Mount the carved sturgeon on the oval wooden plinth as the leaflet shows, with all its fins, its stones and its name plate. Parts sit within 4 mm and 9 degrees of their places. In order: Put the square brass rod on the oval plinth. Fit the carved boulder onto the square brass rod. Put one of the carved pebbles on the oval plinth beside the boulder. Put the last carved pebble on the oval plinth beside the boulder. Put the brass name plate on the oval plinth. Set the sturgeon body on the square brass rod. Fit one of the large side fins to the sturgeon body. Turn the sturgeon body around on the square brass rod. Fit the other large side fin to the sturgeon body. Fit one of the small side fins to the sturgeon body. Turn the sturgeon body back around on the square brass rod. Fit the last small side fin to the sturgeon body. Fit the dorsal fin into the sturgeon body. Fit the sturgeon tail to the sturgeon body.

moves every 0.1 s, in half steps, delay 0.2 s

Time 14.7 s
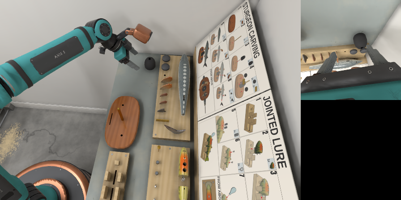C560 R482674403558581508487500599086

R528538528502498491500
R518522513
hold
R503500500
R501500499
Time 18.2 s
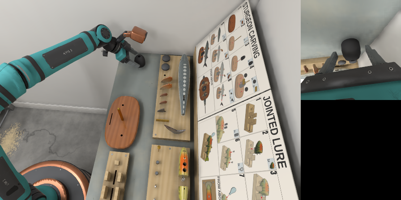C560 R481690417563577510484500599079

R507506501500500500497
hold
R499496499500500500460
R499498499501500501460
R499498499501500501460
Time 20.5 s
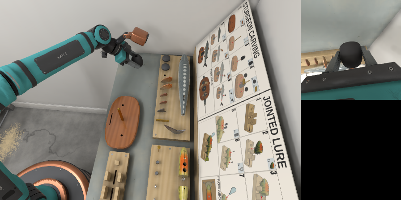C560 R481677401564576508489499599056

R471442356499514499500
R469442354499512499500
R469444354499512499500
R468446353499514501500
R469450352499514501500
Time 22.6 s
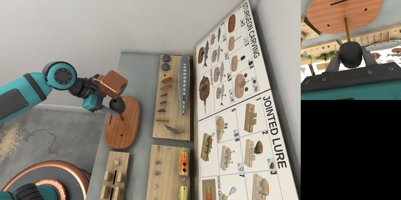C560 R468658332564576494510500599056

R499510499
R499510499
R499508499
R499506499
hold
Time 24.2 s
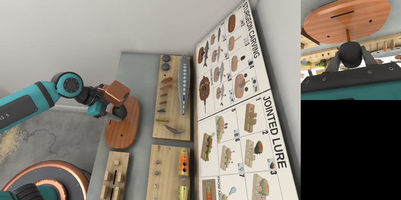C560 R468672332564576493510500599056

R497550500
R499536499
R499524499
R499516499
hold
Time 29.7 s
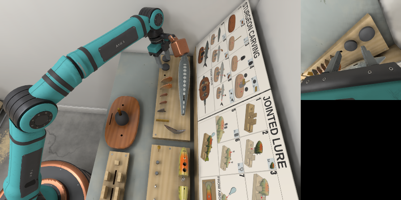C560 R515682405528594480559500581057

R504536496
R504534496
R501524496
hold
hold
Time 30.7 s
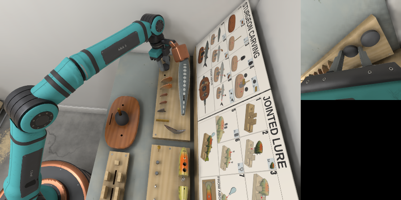C560 R516689404527594480559500581041

R499496499500500500490
hold
hold
hold
hold
hold
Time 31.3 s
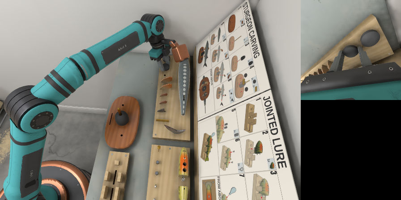C560 R516689404527594480559500581041

R497484500
R494468497
R481452483
R462446461
R434450433
R411458407
R393470391
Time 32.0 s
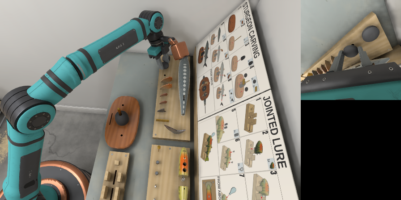C560 R514683402527594480559500581041

R386480382
R383488379
R381492378
R380496376
R383502379
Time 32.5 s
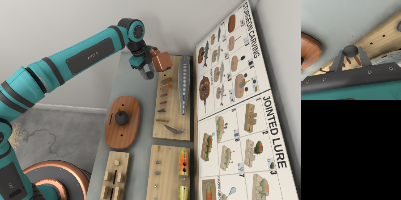C560 R494677381528594480559500581041

R392510387
R405518402
R431526427
R454528453
R476520476
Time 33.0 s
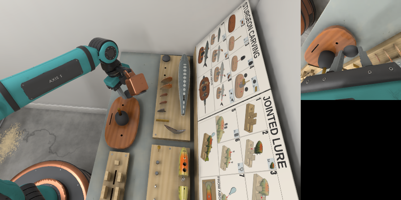C560 R471678356528594480559500581041

hold
R496502496
hold
hold
hold
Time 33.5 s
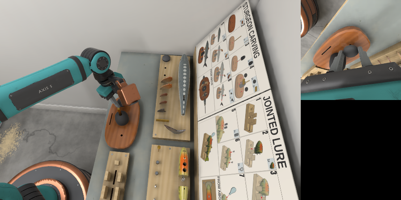C560 R466683350527594480559500581041

R499498499
R499502499
R499506499
R499510499
R499512499
R499512499
R499510499
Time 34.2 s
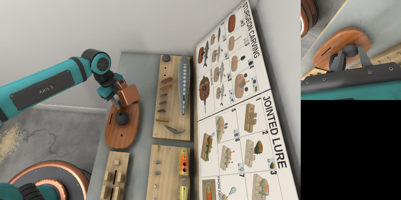C560 R466684350527594480559500581041

R497510500
R497510500
R497510500
hold
R499504499
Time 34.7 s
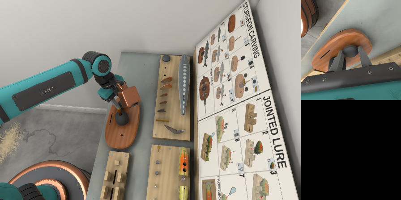C560 R466687350528594480559500581041

R499502499
hold
hold
R499498499
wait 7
R499498499500500500515
hold
hold
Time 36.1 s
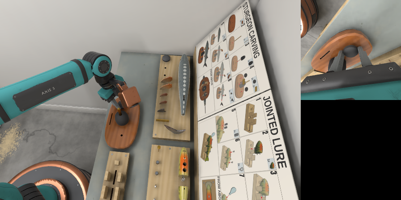C560 R466687350527594480559500581046

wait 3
R496486502
R496472504
R499456513500498500500
R509448526500494500500
R533450556500484500500
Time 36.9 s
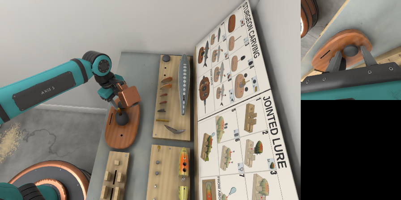C560 R465685351527594480559500581056

R560458586500472500500
R583470612500462500500
R596480626500458500500
R602488632503454500500
R605492634503454500500
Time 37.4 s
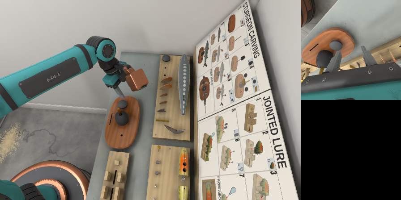C560 R475676366530594484545501590056

R605496634504454498500
R607500636503454497500
R607504636503454497500
R606508633501454499500
R597516619501458499500
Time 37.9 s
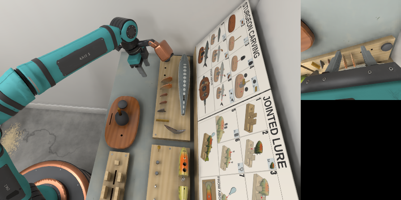C560 R497676394533594495513501599056

R585522603501464499500
R562526574503474497500
R542524549504484498500
R521516524
R508508509501496499500
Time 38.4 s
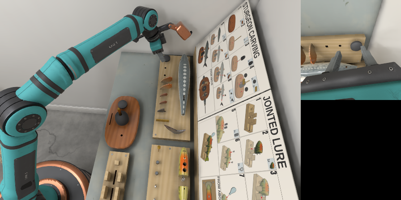C560 R514679416533594503488501599056

hold
hold
hold
R503510500
R504524501
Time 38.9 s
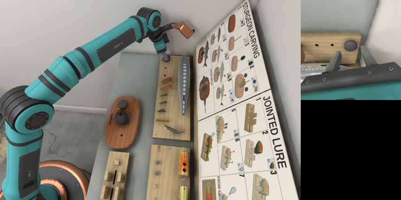C560 R516682419534594505484500599056

R506536500
R506536500
R503524500
hold
hold
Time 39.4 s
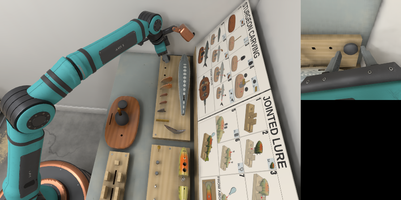C560 R518687419534594505484500599056

R499498499500500500460
R499498499500500500460
R499496499500500500460
R497496500500500500490
R497496500500500500490
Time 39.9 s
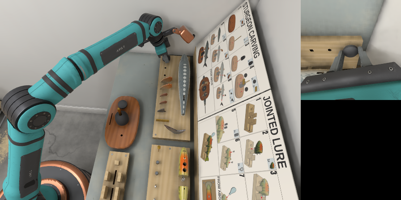C560 R518689419534594505484500599040

R497498500500500500490
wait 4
R499482499
R497468495
R486452477
R473448452
R453458415501500501500
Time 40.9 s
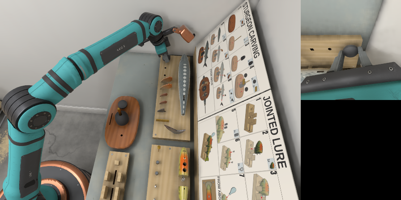C560 R518686419533594505484500599039

R435476383
R426496361500500503500
R421504351
R421498349497500503500
R420486350
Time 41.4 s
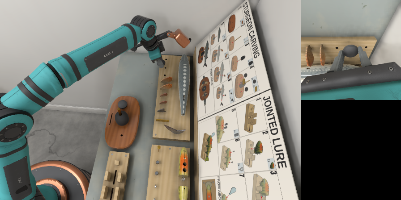C560 R509681402533594506484499599039

R421468351
R422454353
R427438357
R430428359
R432416366
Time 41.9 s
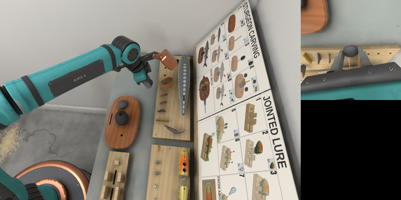C560 R494678371532595506484500599039

R433410368
R433410368499502499500
R435422366
R438450372
R443484384499500499500
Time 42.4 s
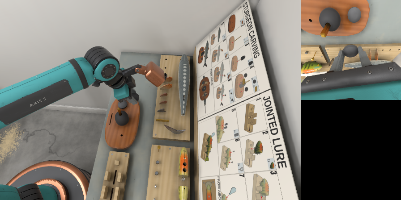C560 R480662342532595505484500599039

R452522406
R465552428
R475572450500500500500
R484584467
R487588478
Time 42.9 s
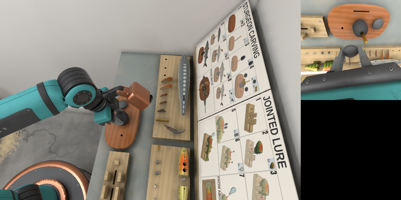C560 R470660320533594505485500599039

R491590486
R494578492
R497560495
R497536497
hold
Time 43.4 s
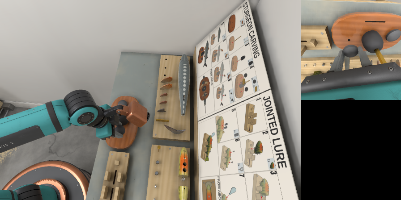C560 R467678315533594505485500599039

hold
hold
hold
R499500499
R499504499
R499508499
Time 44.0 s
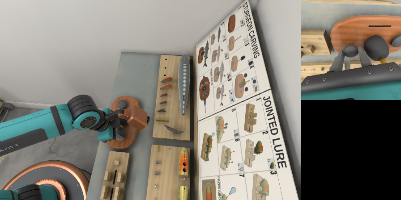C560 R467683315533594505485500599039

R497510497
R497510497
R499510499
R499510499
R499510499
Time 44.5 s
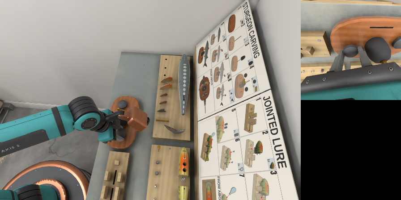C560 R467685315533594505485500599039

R499510499
R499508499
R497506500
hold
R497502500
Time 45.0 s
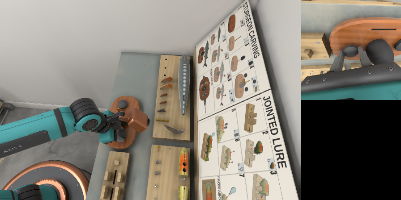C560 R467687315533594505485500599039

hold
hold
R499498499500500500500
hold
hold
hold
R499498499500500500516
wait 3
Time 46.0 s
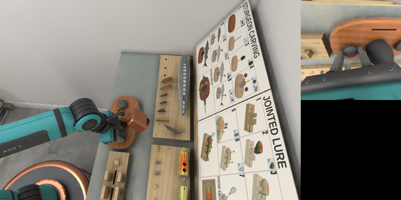C560 R467687315534594505485500599056

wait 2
R496486499
R493474499501500501500
R494458500501502501500
R503446503501506501491
R536442508501520499500
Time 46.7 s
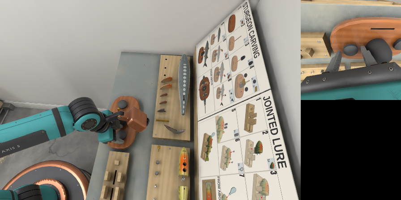C560 R467684315533594505485500599055

R572442516503534497481
R608454527503544497500
R629466535503548494491
R640482548501534490500
R636496558498518485497
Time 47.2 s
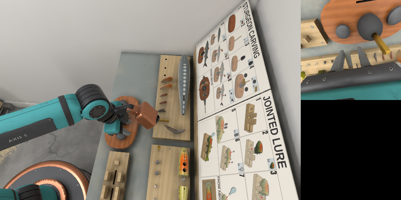C560 R479674318535594500504498600028

R618518560495500482500
R592534553493492483500
R560542535495490488500
R534538519497492492500
R515526508
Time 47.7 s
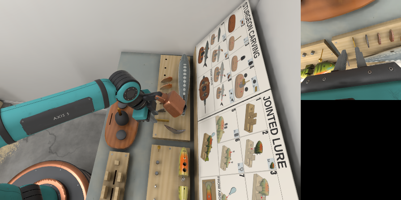C560 R504677329543590495513499599024

hold
hold
hold
hold
R500510500501500499495
R504524498501500499491
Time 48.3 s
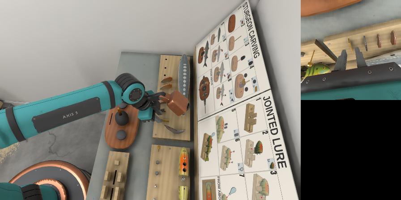C560 R507682331545589495510500599024

R507534498
R507534498
R503524500
hold
hold
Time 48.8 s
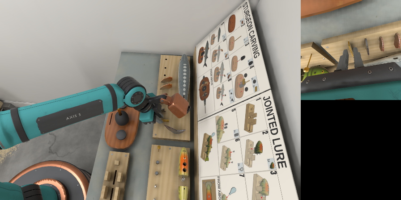C560 R509687331546589496510499599015

R497498500500500500485
hold
hold
hold
hold
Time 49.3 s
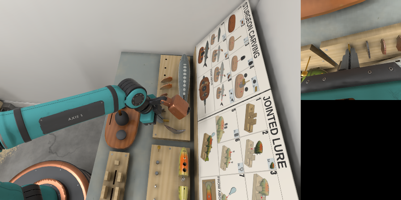C560 R509688331546589496510499599002

hold
R499482499
R499464499
R496436499500504500500
R490418499500508500500
R480404501500514500500
R469398499500524500500
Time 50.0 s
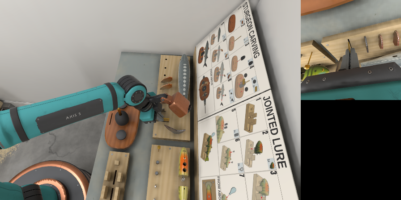C560 R509680331545589495512499599002

R455396500500536500500
R439400502500550500500
R415406505499570501500
R393414506499588501500
R377426505499600501500
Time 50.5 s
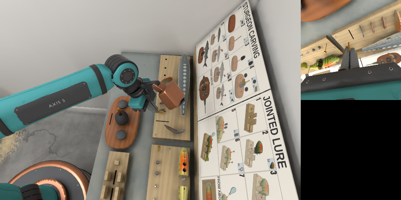C560 R499660331542589483539499592002

R369444506499606501500
R364468507497608503500
R365492510497608503500
R377520511497596503500
R396544511497582503500
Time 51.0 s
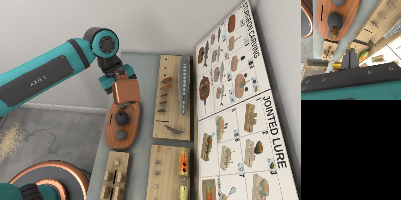C560 R473650332520589460591498542002

R420566509499564504500
R440578508499548504500
R456586504500534503500
R469590502500524503500
R477592501500516500500
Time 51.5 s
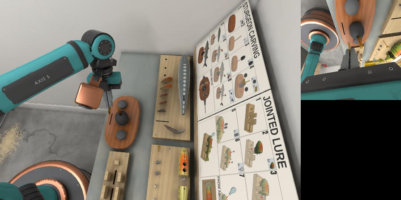C560 R458661334500589454600499500002

R486588501500510500500
R490576502
R494560500
R496536499
hold
